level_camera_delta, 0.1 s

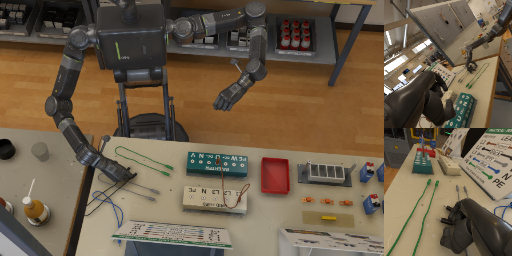R -281 1715 840, 27 91 32, 78 -1 -62, 10, tips 17 29 106, 18 64 107, 7 43 74, -10 40 66, -21 39 60. L 132 1464 1009, -33 90 -27, 69 43 59, 10, tips 17 -29 106, 17 -65 108, 6 -43 74, -10 -40 66, -21 -39 60. Base. Camera 1716, 1 85 53, 100 -1 0

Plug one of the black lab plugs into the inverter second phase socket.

R499507501501499501501i500501501m500500500r500500500l500500500 L500500499500500500501t500500500i500500500m500500500r500500500l500499500 B500500500
